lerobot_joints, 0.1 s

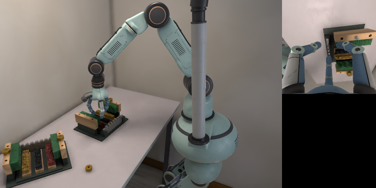R joints -29 22 107 -6 44 74, 402 226 157, 1 -1 -100, 76 -65 1, 48, tips 0 -32 147, 27 16 147, -28 16 147. Torso joints 276. Base. Camera -184 966 714, 39 -81 -44, -90 -44 2
{"j1.pos": -29.0, "j2.pos": 22.2, "j3.pos": 107.0, "j4.pos": -6.4, "j5.pos": 43.8, "j6.pos": 73.8, "grip.pos": 34, "thumb_x.pos": 0.0, "thumb_y.pos": -32.4, "thumb_z.pos": 146.7, "index_x.pos": 27.5, "index_y.pos": 15.6, "index_z.pos": 146.9, "middle_x.pos": -27.9, "middle_y.pos": 15.8, "middle_z.pos": 146.6, "t1.pos": 276.5, "forward.pos": 0.0, "left.pos": 0.0, "turn_left.pos": 0.0}

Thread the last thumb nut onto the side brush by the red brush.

{"j1.pos": -33.8, "j2.pos": 24.5, "j3.pos": 105.5, "j4.pos": -6.8, "j5.pos": 43.6, "j6.pos": 61.4, "grip.pos": 34, "thumb_x.pos": 0.0, "thumb_y.pos": -32.5, "thumb_z.pos": 146.7, "index_x.pos": 27.5, "index_y.pos": 15.8, "index_z.pos": 146.8, "middle_x.pos": -28.0, "middle_y.pos": 16.6, "middle_z.pos": 146.5, "t1.pos": 276.5, "forward.pos": 0.0, "left.pos": 0.1, "turn_left.pos": 0.0}
